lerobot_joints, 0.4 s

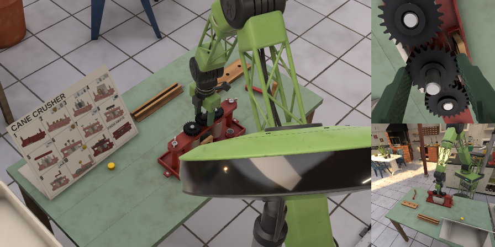R joints -14 37 120 0 24 73, 715 166 159, 0 0 -100, -85 -52 0, 56. Torso joints 716. Base. Camera -494 407 1499, 66 -10 -74, -14 -99 1
{"j1.pos": -14.3, "j2.pos": 36.5, "j3.pos": 119.8, "j4.pos": -0.1, "j5.pos": 23.6, "j6.pos": 73.1, "grip.pos": 54, "t1.pos": 716.1, "forward.pos": 0.0, "left.pos": 0.0, "turn_left.pos": 0.0}

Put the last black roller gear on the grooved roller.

{"j1.pos": -14.3, "j2.pos": 37.0, "j3.pos": 119.9, "j4.pos": -0.1, "j5.pos": 23.0, "j6.pos": 73.0, "grip.pos": 43, "t1.pos": 716.2, "forward.pos": 0.0, "left.pos": 0.0, "turn_left.pos": 0.0}
